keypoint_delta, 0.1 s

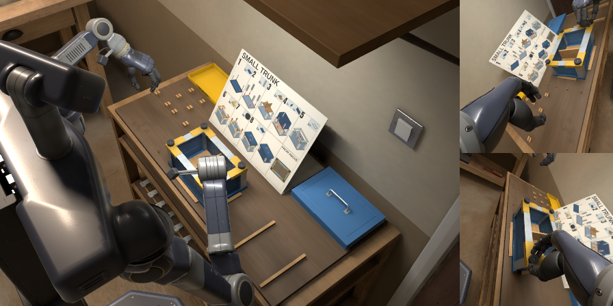R -70 1083 809, 0 100 0, -10 0 99, 20, tips 15 29 124, 24 64 125, 6 64 126, -10 40 66, -21 39 60. L -285 1002 1153, 0 100 -1, -100 0 8, 34, tips 15 -22 124, 24 -72 126, 6 -71 125, -10 -40 66, -22 -39 60. Base. Camera 1222, 0 76 65, 100 0 0

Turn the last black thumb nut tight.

R500500500498500518502500480t502517494i499492497m500489495r500500498l500500498 L500500500495500500504500499t500500500i500500500m500500500r500500500l500500500 B500500500
